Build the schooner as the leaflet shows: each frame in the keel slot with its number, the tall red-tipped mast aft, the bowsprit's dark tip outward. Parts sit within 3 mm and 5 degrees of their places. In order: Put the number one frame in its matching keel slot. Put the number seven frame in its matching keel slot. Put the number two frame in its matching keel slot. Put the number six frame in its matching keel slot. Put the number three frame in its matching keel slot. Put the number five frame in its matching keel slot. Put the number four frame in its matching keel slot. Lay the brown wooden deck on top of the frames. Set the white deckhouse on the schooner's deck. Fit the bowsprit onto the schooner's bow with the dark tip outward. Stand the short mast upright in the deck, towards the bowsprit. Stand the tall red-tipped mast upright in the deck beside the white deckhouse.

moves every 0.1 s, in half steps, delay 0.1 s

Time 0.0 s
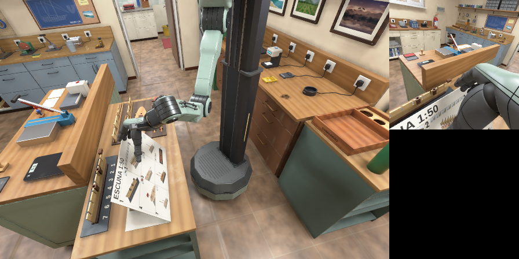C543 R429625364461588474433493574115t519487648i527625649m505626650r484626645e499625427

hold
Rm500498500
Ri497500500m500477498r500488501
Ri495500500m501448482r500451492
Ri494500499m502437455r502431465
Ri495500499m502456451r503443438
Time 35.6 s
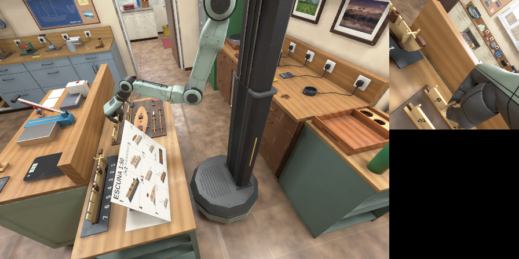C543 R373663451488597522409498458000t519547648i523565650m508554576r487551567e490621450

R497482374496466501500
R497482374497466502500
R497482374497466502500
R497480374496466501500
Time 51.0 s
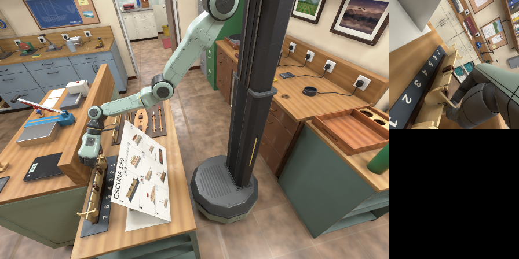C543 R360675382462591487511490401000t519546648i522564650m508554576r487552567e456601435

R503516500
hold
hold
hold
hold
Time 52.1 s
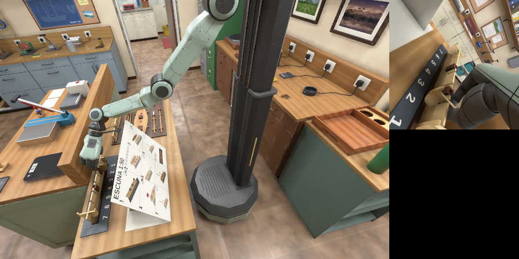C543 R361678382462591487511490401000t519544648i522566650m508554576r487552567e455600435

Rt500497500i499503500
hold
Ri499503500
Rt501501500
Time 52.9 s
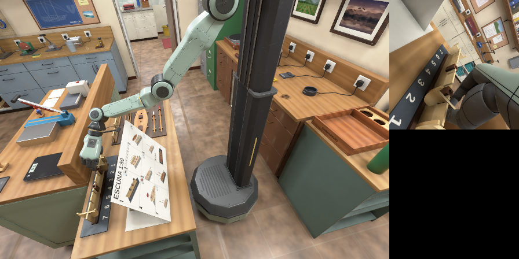C543 R361676382462591487512491401001t520543648i522570650m508554576r487552567e456601435

R514446502512486506500m500499509r500499506
R511444504510492503500t500498500m500500506r500499507
R504448509504500502500r500499506
R499464536500516497500m499500503r500498505
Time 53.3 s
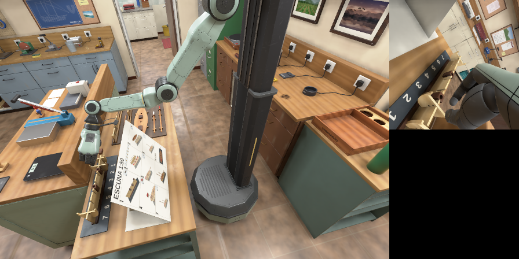C543 R364665383459591491521499402001t519542648i522572650m508553584r487550575e460605435

R498480567498530494500
R495492589495542494500t500500501m500500503
R495498599494548492500m500500502
R495500596494552492500m500500502
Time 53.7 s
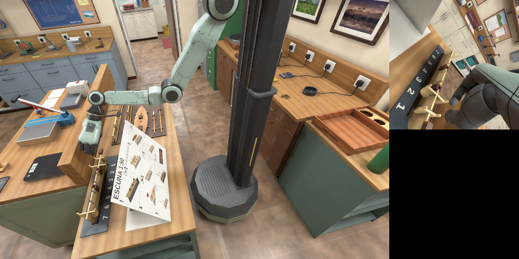C543 R363660396460592498500498400002t519541648i522572650m508553587r487548580e466609440

R495500586495552494500
R496500571497552492500m500500501
R496500558497552492500
R496500551497552492500
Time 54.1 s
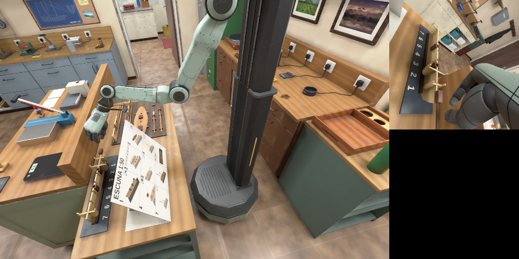C543 R363660416468594508462494408002t519541649i522572650m508553589r487548580e474614446

R496500548497552492500
R495500546497552492500
R495498546495552494500
R495500546495550494500
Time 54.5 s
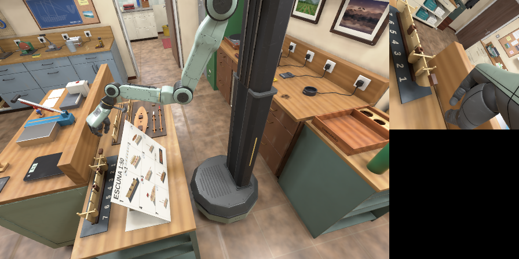C543 R362660427478596515429495430002t519541649i522572650m508553589r487548580e478616446

R495500546497550492500
R495504546497550492500
R494514542497546492500
R497538532498534494500
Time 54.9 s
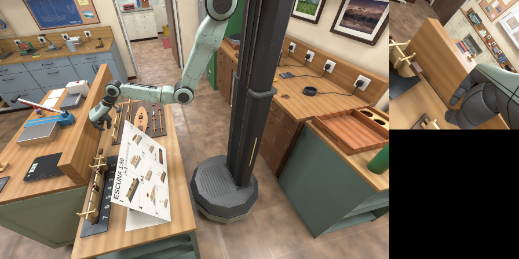C543 R362660437490598517407497462002t519541649i522572650m508553589r487548580e478617447

R499554521500522497500
R500552513
R501536504500502500500
R500520500
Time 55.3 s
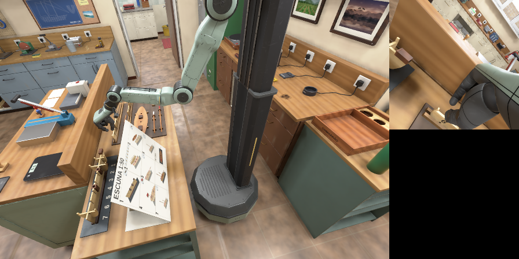C543 R361670443497598517402500480002t519541649i522572650m508553589r487548580e478616447

hold
hold
hold
R501514502t500498500i499502500
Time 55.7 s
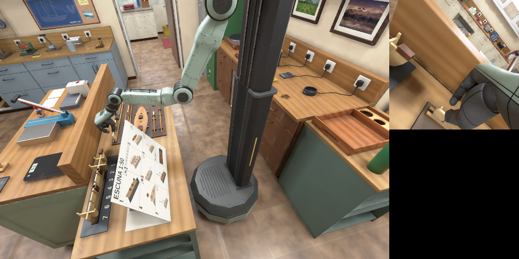C543 R361673443496599517402500480002t519541649i522572650m508553589r487548580e478616447

R500528503t500496500i499504500
R500536503
R498536504i500502500
R500534503
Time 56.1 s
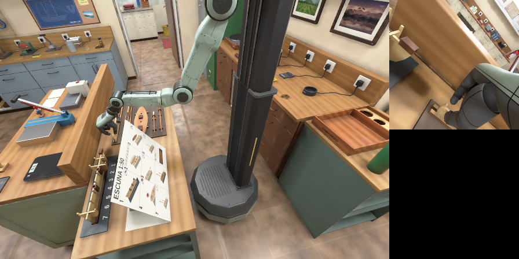C543 R361679443497599517402500480007t519537649i521575650m508553590r487548580e478616447

R500528503
R500514500
R500504500
hold
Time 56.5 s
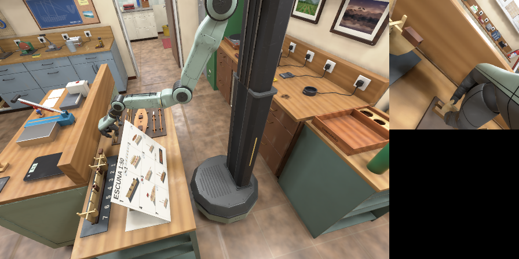C543 R361683444497599517402500480007t519537649i521575650m508553590r487548580e477616447

hold
Rt500503500
Rt500506500i500496501
Rt500506500
Rt500506500i500495500
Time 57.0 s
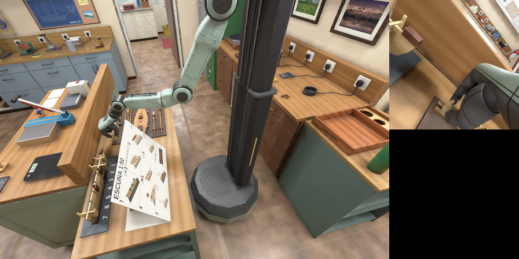C543 R361684444496599517402500480003t519541649i521573651m508553590r487548580e477616447

Rt500505500i501493500
Rt500505500i501493500
Rt500505500i501493500
Rt501505498i501494497m500500499r500500499
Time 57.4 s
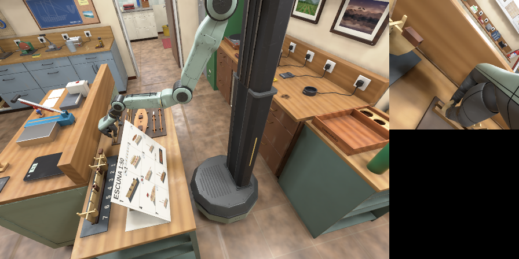C543 R361684444496599517402500480000t519546649i522567651m508553590r487548580e477616447

Rt501511495i502488495m500500496r500500497
Rt502516493i503484493r500500496
R500498500i503485494m500500496r500500496
R500486500t501515495m500500496r500500497
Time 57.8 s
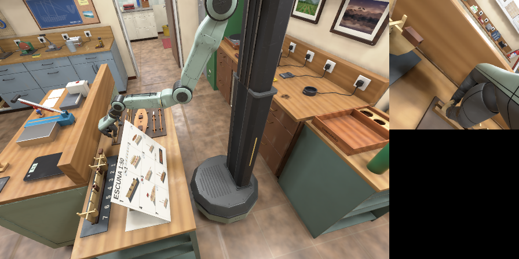C543 R361684444496599517402500480000t520548648i522566650m508553586r487548576e477616447

R502474499t501514495m500500496r500500497
R502462499m500500496r500500497
R500452500m500500496r500501497
R498444501i502485494m500500496r500501497
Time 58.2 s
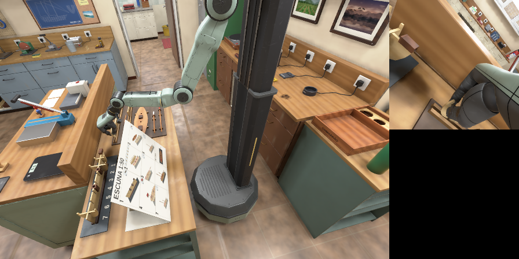C543 R361677444496598517402500480000t519548648i523566650m508553581r487548572e478616447

R500442500
R500452500t503514495m500501497r500501498
R500468500
R500484500r500501498
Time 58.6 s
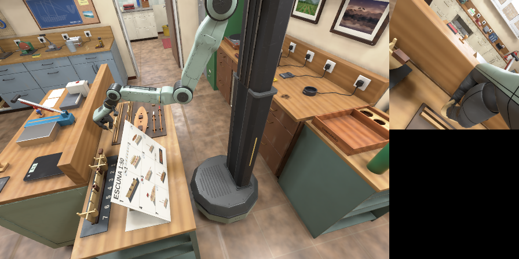C543 R361666444496598517402500480000t519548648i523566650m508554576r487550569e478616447

hold
Rr499502499
hold
R500500497
R504496485500494500500
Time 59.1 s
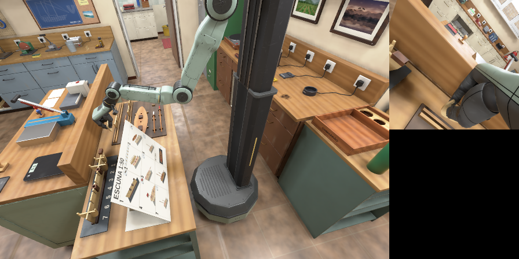C543 R361665444496599517402500480000t519548648i523566650m508554576r486552567e477616447

R507490467500488500500
R513484445498480501500
R518480424498472504500
R522474403498462504500
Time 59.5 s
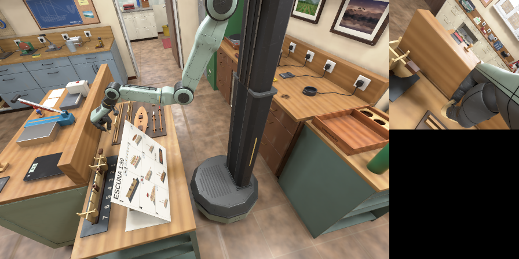C543 R363662435494599516405499469000t519548648i523566650m508554576r486552567e478617446

R524470389497458502500
R525470383497456502500
R525474381497454502500
R527476379496452501500t504514495
